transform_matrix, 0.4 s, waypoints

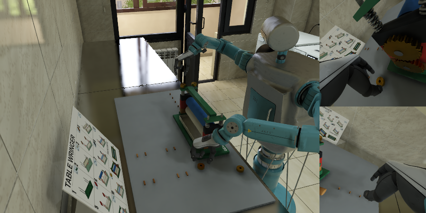R 447 -372 183, 18 21 -96, 97 -20 14, 21, tips 15 22 124, 15 72 126, 6 43 74. L 561 222 56, 0 0 -100, -86 51 0, 26, tips 15 -19 124, 15 -75 125, 6 -44 74. Base. Camera 889 865 713, -21 -84 -50, -97 25 -2
right matrix: 0.166 0.970 0.178 0.447 0.957 -0.202 0.210 -0.372 0.240 0.136 -0.961 0.183; gripper: 0.021; thumb: 0.015 0.022 0.124; index: 0.015 0.072 0.126; middle: 0.006 0.043 0.074
left matrix: -0.506 -0.862 0.000 0.561 -0.862 0.506 -0.001 0.222 0.001 0.000 -1.000 0.056; gripper: 0.026; thumb: 0.015 -0.019 0.124; index: 0.015 -0.075 0.125; middle: 0.006 -0.044 0.074
base: 0.000 0.000 0.000

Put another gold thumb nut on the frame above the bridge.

right matrix: 0.164 0.971 0.175 0.447 0.958 -0.199 0.208 -0.372 0.237 0.134 -0.962 0.184; gripper: 0.022; middle: 0.006 0.044 0.074
left matrix: -0.505 -0.863 -0.001 0.561 -0.863 0.505 -0.001 0.223 0.001 0.000 -1.000 0.028; thumb: 0.015 -0.018 0.124
